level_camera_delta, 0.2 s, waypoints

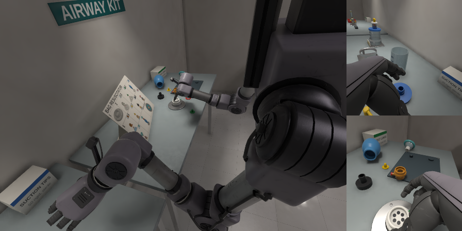R -44 579 991, -49 87 9, 34 9 94, 43, tips 15 7 124, 24 86 125, 5 43 74, -11 40 66, -27 38 59. L -323 410 221, -54 74 40, 60 0 80, 96, tips 15 12 123, 26 -105 124, 5 -106 125, -16 -106 122, -40 -102 103. Base. Camera 654, -7 60 80, 99 12 0

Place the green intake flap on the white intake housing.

R560490460499512505499t500500500i500500500m500500499r500500499l500500499 L501501500
